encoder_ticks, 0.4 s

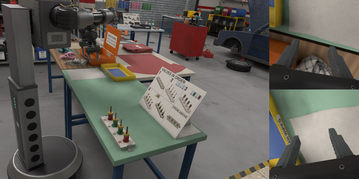R joints 93 -13 -113 91 -70 -5 -62, 450 52 158, 13 -4 -99, -96 26 -14, 56. L joints 97 34 -121 110 -58 -11 58, 504 245 160, 14 -3 -99, -96 26 -14, 56. Torso joints 844. Base. Camera -495 -1384 697, 65 64 -41, 73 -67 11
3102,1905,760,3080,1249,1996,1348,56,3149,2436,671,3301,1385,1926,2707,56,844,0,0,2048

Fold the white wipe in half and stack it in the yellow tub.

3082,1894,790,3051,1260,2061,1331,56,3157,2454,661,3299,1343,2009,2690,56,844,0,0,2048
